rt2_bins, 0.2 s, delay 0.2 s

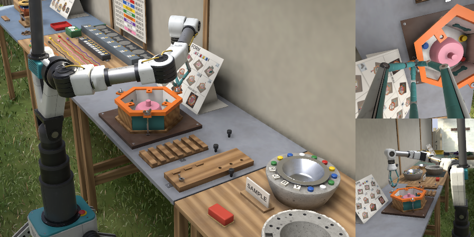R 598 -163 173, 0 0 -100, -73 68 0, 6, tips 0 -6 197, 8 9 199, -10 1 198. Base. Camera -581 -1978 1138, 48 74 -47, 84 -55 -1

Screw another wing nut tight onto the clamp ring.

0 128 128 128 128 128 128 255 128 128 128 128 128 128 128 128 128 128 128 128
